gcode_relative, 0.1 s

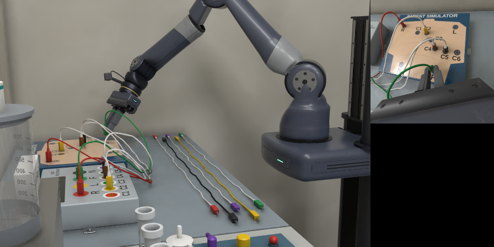R 621 -204 948, 56 26 -79, 42 -91 0, 11. Base. Camera 718 1205 1237, -23 -95 -20, -97 24 -2

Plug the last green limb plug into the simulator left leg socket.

G91 G1 X0.0 Y0.0 Z-4.1 A0.0 B0.0 C0.0 S0.0
